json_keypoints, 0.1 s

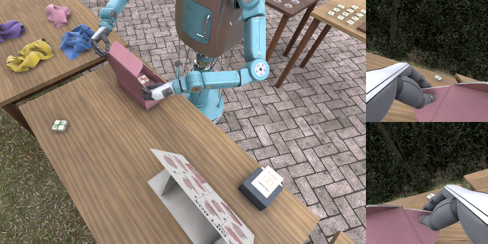R 594 -168 973, 21 87 -44, 97 -23 0, 0, tips 15 39 124, 21 51 125, 4 52 125. L 602 143 971, 17 -88 -44, -98 -19 0, 0, tips 15 -38 124, 21 -51 125, 4 -51 125. Base. Camera 948 681 1669, -42 -36 -83, -71 71 4
{"right": {"points": [569.2, -272.9, 1026.2, 584.2, -165.8, 973.2, 603.7, -170.5, 973.1], "thumb": [15.4, 39.0, 123.6], "index": [20.8, 51.4, 125.1], "middle": [3.8, 52.2, 124.9]}, "left": {"points": [581.8, 249.0, 1024.4, 592.1, 141.5, 971.2, 611.8, 145.2, 971.2], "thumb": [15.4, -38.1, 123.9], "index": [21.4, -50.6, 125.4], "middle": [4.3, -51.3, 125.0]}, "base": [0.0, 0.0, 0.000]}

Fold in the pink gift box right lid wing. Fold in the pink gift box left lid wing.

{"right": {"points": [547.5, -265.1, 1026.1, 576.9, -161.0, 973.3, 595.6, -168.2, 973.3], "thumb": [17.1, 55.3, 117.1], "index": [19.9, 40.2, 120.1], "middle": [4.5, 47.4, 122.0]}, "left": {"points": [559.4, 242.8, 1025.2, 583.9, 137.7, 971.9, 602.9, 144.0, 971.9], "thumb": [17.3, -55.8, 117.0], "index": [19.8, -39.5, 120.5], "middle": [4.8, -45.7, 122.2]}}
